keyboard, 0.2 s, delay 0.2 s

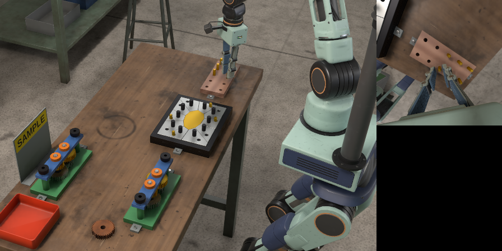R 173 1076 1686, 0 100 0, -46 0 89, 21. Base. Camera 1126, 2 62 79, 100 -3 0

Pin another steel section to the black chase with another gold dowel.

> x21
